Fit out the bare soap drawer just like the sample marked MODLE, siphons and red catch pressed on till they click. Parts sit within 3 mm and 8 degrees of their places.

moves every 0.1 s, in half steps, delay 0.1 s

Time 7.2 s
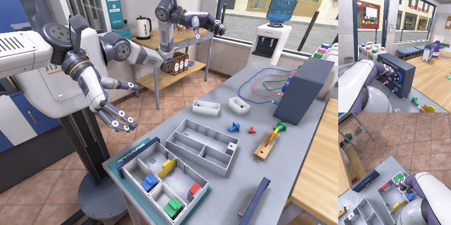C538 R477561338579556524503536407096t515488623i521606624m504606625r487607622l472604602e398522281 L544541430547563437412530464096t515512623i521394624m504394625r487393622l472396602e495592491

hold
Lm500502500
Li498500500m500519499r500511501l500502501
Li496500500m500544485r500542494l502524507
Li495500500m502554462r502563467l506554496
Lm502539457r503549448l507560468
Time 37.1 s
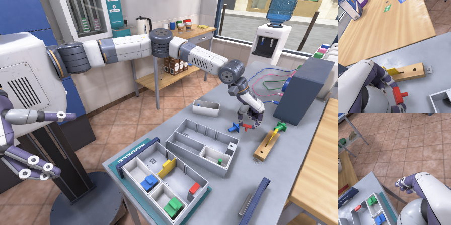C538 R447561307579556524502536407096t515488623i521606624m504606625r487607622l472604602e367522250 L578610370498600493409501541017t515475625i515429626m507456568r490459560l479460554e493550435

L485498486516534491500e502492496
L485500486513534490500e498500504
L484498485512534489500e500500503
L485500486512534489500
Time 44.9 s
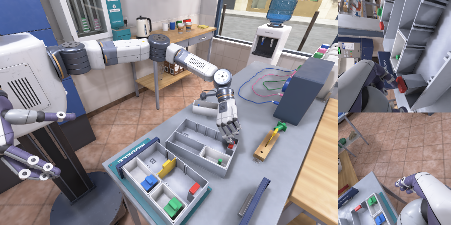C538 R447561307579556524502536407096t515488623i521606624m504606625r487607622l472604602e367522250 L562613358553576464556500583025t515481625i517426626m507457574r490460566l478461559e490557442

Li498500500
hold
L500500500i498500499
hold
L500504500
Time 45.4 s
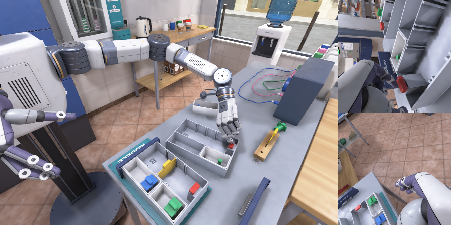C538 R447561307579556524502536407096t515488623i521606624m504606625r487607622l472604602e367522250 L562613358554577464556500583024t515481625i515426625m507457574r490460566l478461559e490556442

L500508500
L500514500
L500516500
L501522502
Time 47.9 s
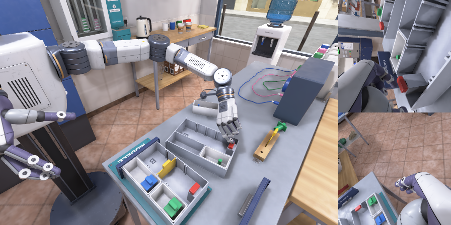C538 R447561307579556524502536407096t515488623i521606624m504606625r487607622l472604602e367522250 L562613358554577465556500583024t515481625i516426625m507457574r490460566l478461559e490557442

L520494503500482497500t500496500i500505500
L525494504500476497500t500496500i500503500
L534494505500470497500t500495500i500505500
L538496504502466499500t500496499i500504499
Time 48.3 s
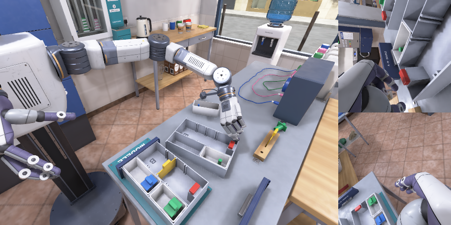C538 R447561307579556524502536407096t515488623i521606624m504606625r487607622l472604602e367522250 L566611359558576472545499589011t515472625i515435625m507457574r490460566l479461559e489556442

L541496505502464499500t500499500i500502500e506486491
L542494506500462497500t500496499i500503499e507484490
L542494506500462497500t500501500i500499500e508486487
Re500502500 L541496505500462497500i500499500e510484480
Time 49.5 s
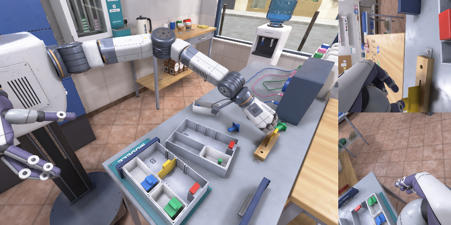C538 R447561307579556524502536407096t515488623i521606624m504606625r487607622l472604602e367522250 L593608364564573525467497594007t515469624i516437625m507457574r490460566l479461559e496548426

L546500505502462499500
L546502505503462498500
L541506505502464499500
L535506504502470499500
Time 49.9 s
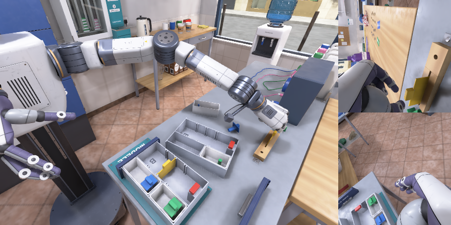C538 R447561307579556524502536407096t515488623i521606624m504606625r487607622l472604602e367522250 L602608366555572542443496582007t515469624i516437625m507457574r490460566l479461559e499548412

L528510504502478499500
L517510502502486499500
hold
hold
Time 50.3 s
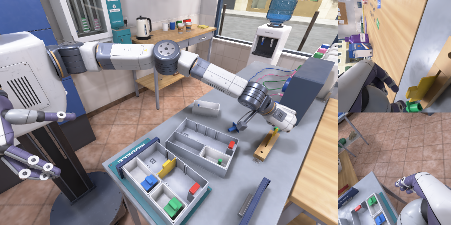C538 R447561307579556524502536407096t515488623i521606624m504606625r487607622l472604602e367522250 L608610367547572552429496571007t515469624i516437625m507457574r490460566l479461559e499553399

hold
L501506502
L501514502
L500524500
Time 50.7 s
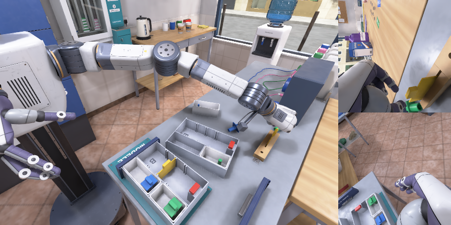C538 R447561307579556524502536407096t515488623i521606624m504606625r487607622l472604602e367522250 L608610367547571552429496570007t515469624i516437625m507457574r490460566l479461559e499554398

L500528500
L500528500
L500524500500498500500
hold
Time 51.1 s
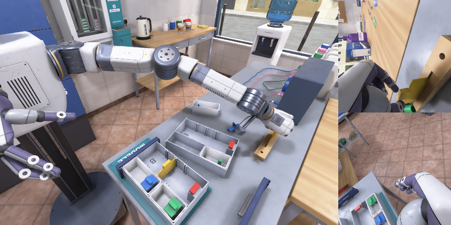C538 R447561307579556524502536407096t515488623i521606624m504606625r487607622l472604602e367522250 L608615368547571552429496570007t515469624i516437625m507457574r490460566l479461559e499557397

hold
L500500500
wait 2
Lt500496500i500503500
hold
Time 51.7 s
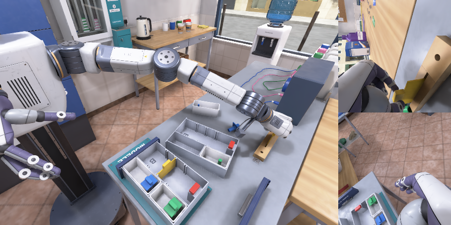C538 R447561307579556524502536407096t515488623i521606624m504606625r487607622l472604602e367522250 L608617368547571552429496570007t515469624i516437625m507457574r490460566l479461559e499558396

Lt500496500i500503500
Lt499496500i500503500
Li500503500
Lt500496500i501504500
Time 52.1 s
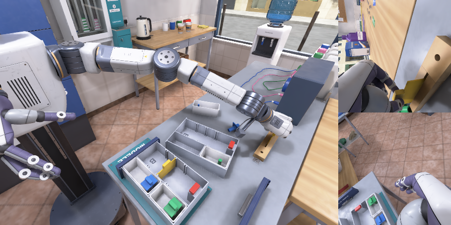C538 R447561307579556524502536407096t515488623i521606624m504606625r487607622l472604602e367522250 L608617368547571552429496570001t515465624i516441625m507457574r490460566l479461559e499558396

Lt500498499i500502499
Lt501494498i501506498m500500498r500500498l500500498
Lt501492497i501507497m500500497r500500497
Li501507498m500500497r500500497l501500497
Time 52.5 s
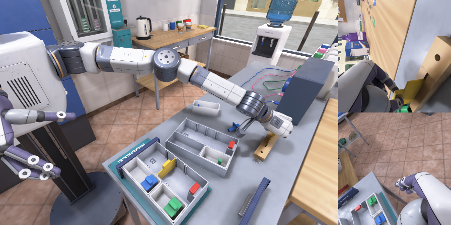C538 R447561307579556524502536407096t515488623i521606624m504606625r487607622l472604602e367522250 L608617368547571552429496570000t515464624i516442625m507457574r490460565l479461559e499558396

L500492500i501507498m500500497r500500497
L500480500m500500497r500500497l501499497
L500464500m500500497r500500497
L494452499
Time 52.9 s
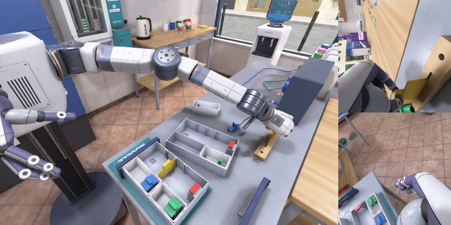C538 R447561307579556524502536407096t515488623i521606624m504606625r487607622l472604602e367522250 L608614368547571552429496570000t515463624i516442625m507457569r490460561l479460555e499557396

L480444500m500500497r500499497l500500498
L454446502500496500500
L431454501500494500500m500500497l500500498
L413466500498494501500m500500497r499499498l500499499
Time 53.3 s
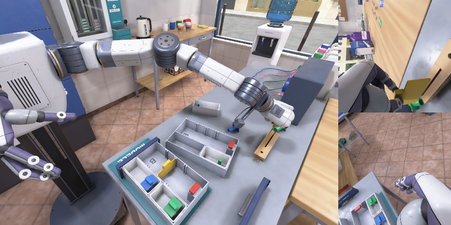C538 R447561307579556524502536407096t515488623i521606624m504606625r487607622l472604602e367522250 L602604368546571553428496569000t515463624i516442625m507456566r491459558l479460553e499548405

L403476500497492500500
L400486500499492498500
L400492500500492500500m500499499r500498499l500499499
L397496499500492500500
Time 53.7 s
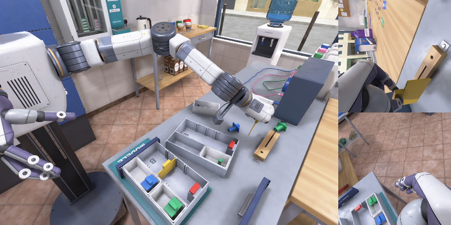C538 R447561307579556524502536407096t515488623i521606624m504606625r487607622l472604602e367522250 L585599368545572554425498566000t515463624i516442625m507456563r490459557l479459552e496542422

L399498498500490500500
L400502500498490501500
L400502500498492501500
L397504499500492500500
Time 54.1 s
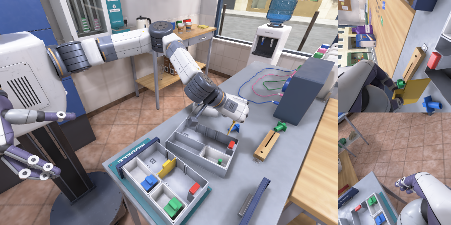C538 R447561307579556524502536407096t515488623i521606624m504606625r487607622l472604602e367522250 L561599368542572556421499561000t515463624i516442625m507455563r490457556l478458551e494542431

L402506499500492500500e496496508
L407510499500492500500
L423512500501492502500
L446516501501494502500
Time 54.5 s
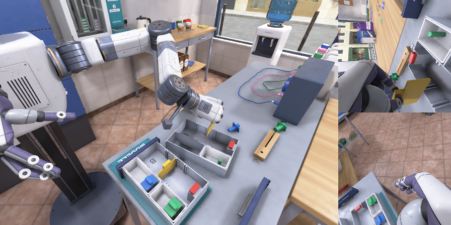C538 R447561307579556524502536407096t515488623i521606624m504606625r487607622l472604602e367522250 L541599368540572557418501557000t515463624i516442625m507455563r490457556l478458551e492542434

L467514500
L487508500
L497504500
hold
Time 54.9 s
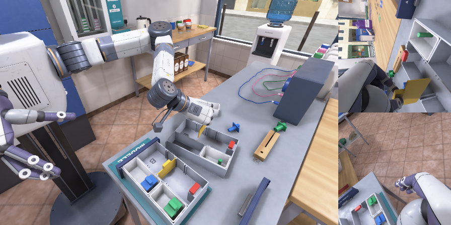C538 R447561307579556524502536407096t515488623i521606624m504606625r487607622l472604602e367522250 L535602368539572558417500555000t515463624i516442625m507455563r490457556l478458551e493543434

hold
L497508500496500495500
L497514500494502492500
L497512502495502494500
hold
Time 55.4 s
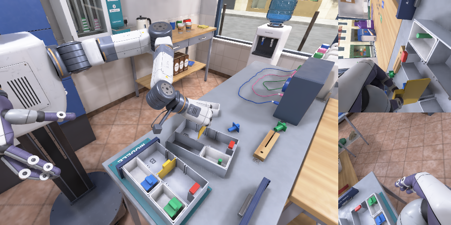C538 R447561307579556524502536407096t515488623i521606624m504606625r487607622l472604602e367522250 L534603368541572556417503556000t515463624i516442625m507455563r490457556l478458551e493544434

hold
hold
hold
L500502500
L500504500
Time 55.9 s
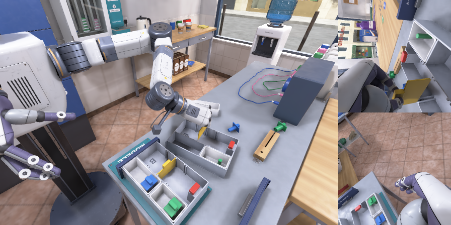C538 R447561307579556524502536407096t515488623i521606624m504606625r487607622l472604602e367522250 L534604368542572555417505556000t515463624i516442625m507455563r490457556l478458551e493544435

L500506500
L500510500
L500512500
L500508500
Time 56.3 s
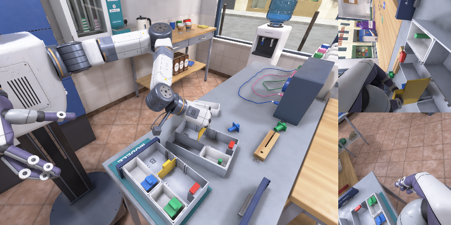C538 R447561307579556524502536407096t515488623i521606624m504606625r487607622l472604602e367522250 L534605368542572555417505556000t515463624i516442625m507455563r490457556l478458551e493545434

hold
hold
L500514500
L502530499e504518495
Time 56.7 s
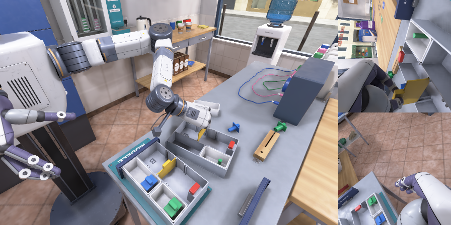C538 R447561307579556524502536407096t515488623i521606624m504606625r487607622l472604602e367522250 L534606368542572555417505556000t515463624i516442625m507455563r490457556l478458551e493545434

L502540499
L500542500
L499536498
L497530500497500500500
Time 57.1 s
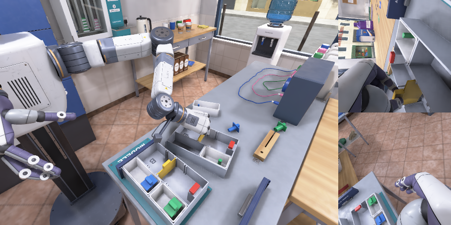C538 R447561307579556524502536407096t515488623i521606624m504606625r487607622l472604602e367522250 L534614368542572555417505556000t515463624i516442625m507455563r490457556l478458551e494548433

L500516500
L501506502
hold
hold
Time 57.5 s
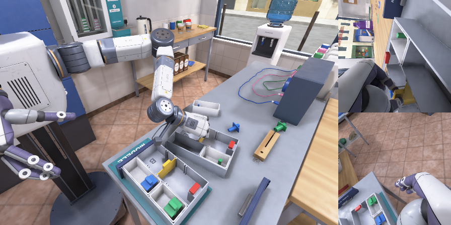C538 R447561307579556524502536407096t515488623i521606624m504606625r487607622l472604602e367522250 L534617368542573555417506556000t515463624i516442625m507455563r490457556l478458551e494550432

hold
L500502500t501497499i501504499
Lt500501500i500501500
L500496500t500502500i500498500
L500484500t500503500i499496500
L500470500
L500462500t500502500i500498500m500500502r500501501l500501501
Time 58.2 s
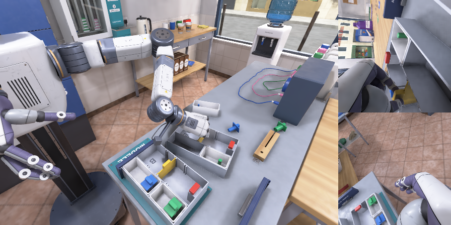C538 R447561307579556524502536407096t515488623i521606624m504606625r487607622l472604602e367522250 L534616368542572555417506556002t515465624i516440625m507455563r490457556l478458551e494550432

L500462500t500502500i500499500r500501502
L500468500t500502500m499501507r500502506l501502505
L500480500m499501504r500501504l501501504
Lm500502505
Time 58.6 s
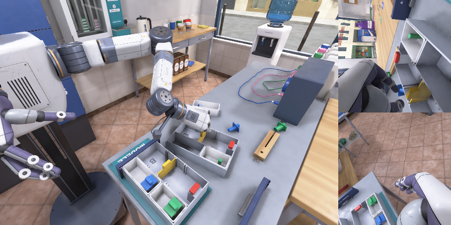C538 R447561307579556524502536407096t515488623i521606624m504606625r487607622l472604602e367522250 L534609368542573555417506556006t515468624i515437625m507456566r490459559l478460553e493548434

Lm500501504r500502503l500500502
Lr500502503
Lm500500502r500501503l500500502
Lt500502501i500498501m500500502
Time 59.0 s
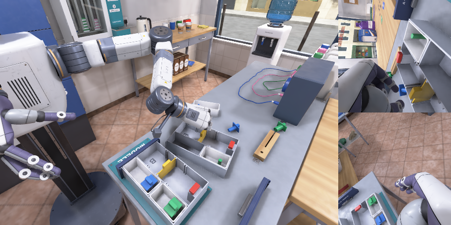C538 R447561307579556524502536407096t515488623i521606624m504606625r487607622l472604602e367522250 L534608368542573555417506556006t515468624i515437625m506458572r490461564l478460557e493548435

Lt500511502i500487502m499499512
Lt500525503i501474502m498490533r500500501
Lt500536500i504466499m498462548l500500501
Lt501532496i507472496m499440537r500499501
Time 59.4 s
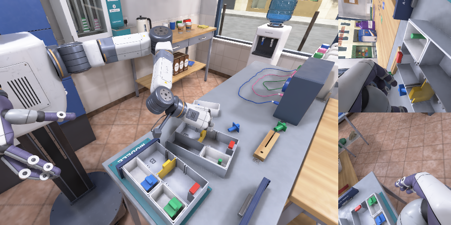C538 R447561307579556524502536407096t515488623i521606624m504606625r487607622l472604602e367522250 L534608368542573555417506556037t514487627i516416628m505453598r490461565l478460558e493548435

Lt501519496i507484497m502453516
Lm502472501l501500501
hold
Ll500501501
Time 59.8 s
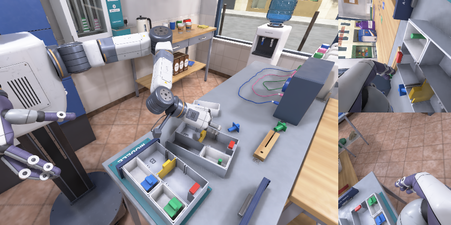C538 R447561307579556524502536407096t515488623i521606624m504606625r487607622l472604602e367522250 L534608368542573555417506556096t515512623i524395624m506396625r490460566l479460559e493548435

hold
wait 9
L502500493t500485501i500514501m500512500
L506500485497502502500t500483501i500516501m500513500
L510500477494502505500t500486500i500513500m500513500e504490489
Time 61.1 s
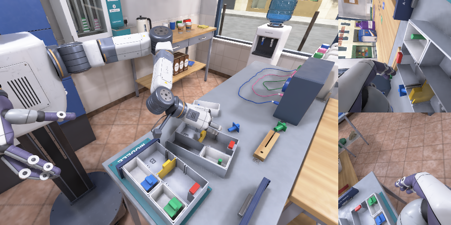C538 R447561307579556524502536407096t515488623i521606624m504606625r487607622l472604602e367522250 L535608367542573554417506556086t516503624i524404626m506401625r490460566l478461560e493548434

L511498472492502506500t499487500i500511500m500513500
L515498464490502507500t499485500i500513500m500512500
L519500458490504510500t500485500i500512500m500512500
L521498454487504510500t500489500i500512500m500512500
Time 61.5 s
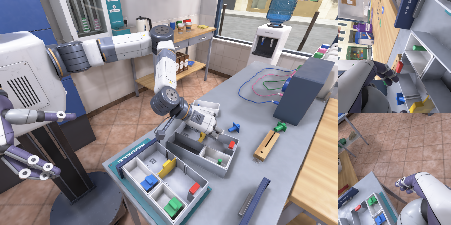C538 R447561307579556524502536407096t515488623i521606624m504606625r487607622l472604602e367522250 L537608360539578549418505557051t515485624i524420625m506417625r490460566l478461560e494546431

L521498452486504511500t500491500i500512500m500512500
L521498452486504511500t500493500i500505500m500511500
L521498452487504510500t500498500i500504500m501505500
L523498450487504510500t500502500i500501500m501500500e507494470
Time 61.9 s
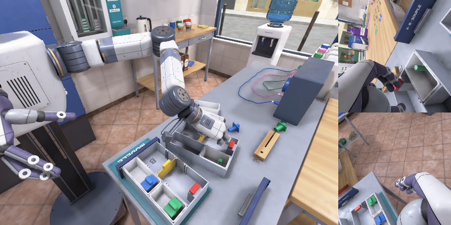C538 R447561307579556524502536407096t515488623i521606624m504606625r487607622l472604602e367522250 L542608350534585541419504559027t515474624i524432625m506432625r490460566l478461560e496546426

L523498450487506512500t500497499i500504499m500501499r500500499l501500499e506490471
L523498450486506511500t500498500i500501500m500502500r500500501l501500500
L521498452486504511500t500497500i500502500r499500500l500500499
L521500452488504511500t501494499i499503500m500503500r500500497l500500498
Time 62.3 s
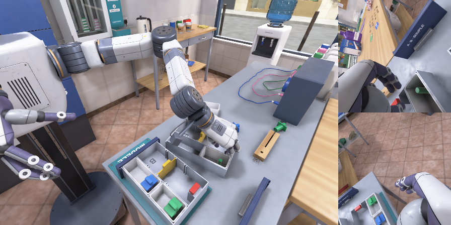C538 R447561307579556524502536407096t515488623i521606624m504606625r487607622l472604602e367522250 L546608339528591531421503561024t515473624i524434625m506433625r490460566l479461560e497545420

L523498450488504511500t500501500i500499500m500500501r500500501l500499500
L523500450487504510500t500502500m500499500r500500501l500500501
L521500452486504511500m500499500
L523500453487504512500
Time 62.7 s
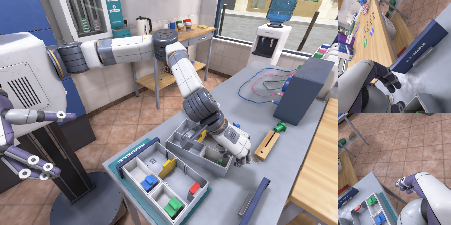C538 R447561307579556524502536407096t515488623i521606624m504606625r487607622l472604602e367522250 L551608328521595523422502563023t515472624i524434625m506434625r490460566l478461559e498546413

L523500453488504511500e503500460
L523500450488504511500
L523500450488504511500
L523502450487504512500
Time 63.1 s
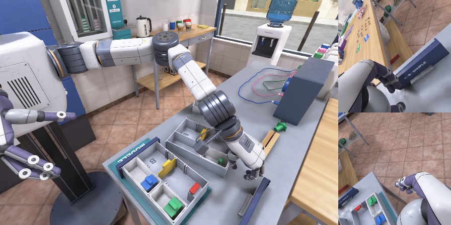C538 R447561307579556524502536407096t515488623i521606624m504606625r487607622l472604602e367522250 L555608318513598514424501565024t515473624i524433625m506434625r490460566l478461560e499546404

L523504453487504510500
L521504457487504510500
L519506461490504510500
L515506466492502509500
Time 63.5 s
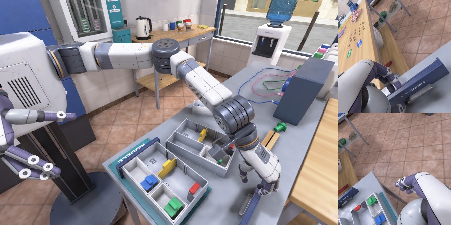C538 R447561307579556524502536407096t515488623i521606624m504606625r487607622l472604602e367522250 L559609308505600505426500567024t515473624i524433625m506434625r490460566l478461560e499550395

L511506472495502506500
L510508480495502504500
L508508487
L504506495498500501500
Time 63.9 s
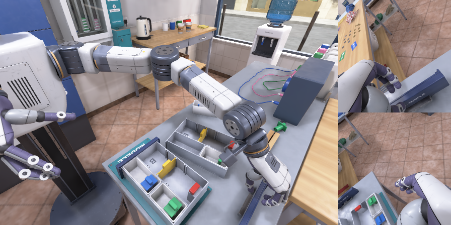C538 R447561307579556524502536407096t515488623i521606624m504606625r487607622l472604602e367522250 L561610303501600501427500569024t515473624i524433625m506434625r490460566l478461560e498553388

hold
hold
hold
L501506502
L503512500497500500500
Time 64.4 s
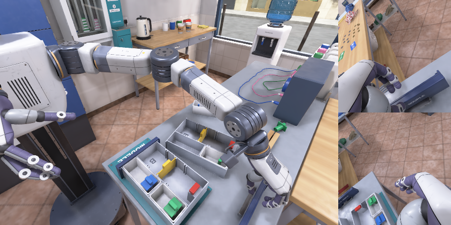C538 R447561307579556524502536407096t515488623i521606624m504606625r487607622l472604602e367522250 L561611302500600501427500569024t515473624i524433625m506434625r490460566l478461560e498554387

L503522500
L500528500500500500500
L499528498
L499524498
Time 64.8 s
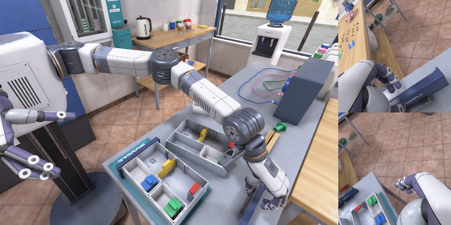C538 R447561307579556524502536407096t515488623i521606624m504606625r487607622l472604602e367522250 L562615302500600500427500568024t515473624i524433625m506434625r490460566l478461560e498556387

L500512500
hold
hold
Lt500496501i498503500m498503501
Lm498503500
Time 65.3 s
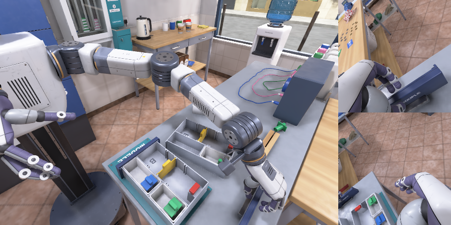C538 R447561307579556524502536407096t515488623i521606624m504606625r487607622l472604602e367522250 L562618302500600500427500569024t515473624i524433625m506434625r490460566l478461560e497557386

Lt500495500i499503500m499504499
Lt501493500i500503500m499505499
Lt501492499i500503500
Lt501492499i500503500m499504499
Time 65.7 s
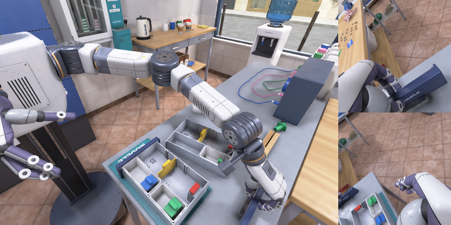C538 R447561307579556524502536407096t515488623i521606624m504606625r487607622l472604602e367522250 L562618302500600500427500569013t515467625i522438625m504439625r490460566l478461560e497557386

Lt500489498i499503500m500505499
Lt500488497
Lt499488497
L500502500t499488496i500504499m500505498
